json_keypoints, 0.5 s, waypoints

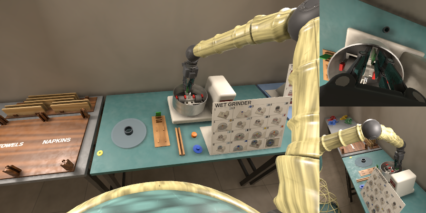R 862 -281 1016, 0 1 -100, 1 -100 -1, 22. Base. Camera 131 -10 1616, 68 -8 -72, -12 -99 0
{"arm": {"points": [862.1, -281.8, 1135.8, 861.9, -259.8, 1016.0, 862.5, -301.7, 1015.6]}, "base": [0.0, 0.0, 0.000]}

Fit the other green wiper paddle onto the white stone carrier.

{"arm": {"points": [839.4, -240.0, 1191.6, 834.0, -219.4, 1071.7, 844.8, -260.0, 1071.5]}, "base": [-0.1, 0.0, 0.000]}
